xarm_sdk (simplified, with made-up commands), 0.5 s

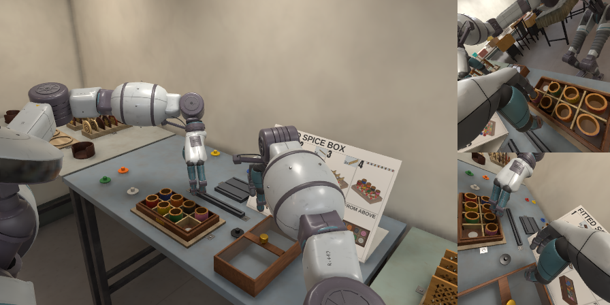R 773 111 944, 0 0 -100, 45 89 1, 52, tips 21 22 154, 34 94 155, 9 94 155. L 673 329 909, 0 -1 -100, 28 96 -1, 52, tips 21 -22 153, 30 -94 155, 5 -95 155. Base. Camera 238 -608 1511, 47 77 -43, 86 -51 1
right.set_servo_cartesian([773.2, 110.6, 943.9, 179.7, 0.1, 153.2])
right.set_gripper_position(371)
right.move_thumb(21.4, 21.9, 153.6)
right.move_index(33.7, 94.4, 154.7)
right.move_middle(9.2, 94.2, 154.7)
left.set_servo_cartesian([672.9, 328.7, 908.7, -179.7, 0.2, 163.8])
left.set_gripper_position(373)
left.move_thumb(20.8, -21.8, 153.4)
left.move_index(29.9, -94.3, 154.7)
left.move_middle(5.2, -94.6, 154.6)
base.move(0.0, 0.0, 0.0)

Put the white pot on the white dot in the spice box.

right.set_servo_cartesian([772.7, 110.2, 944.2, 179.7, 0.1, 153.2])
right.set_gripper_position(375)
right.move_thumb(21.5, 22.0, 153.6)
right.move_index(33.7, 94.2, 154.7)
right.move_middle(9.2, 93.9, 154.7)
left.set_servo_cartesian([790.2, 367.1, 909.7, -179.9, 0.4, 183.6])
left.set_gripper_position(376)
left.move_thumb(21.0, -21.5, 153.4)
left.move_index(29.9, -94.3, 154.6)
base.move(-0.2, 0.0, 0.0)
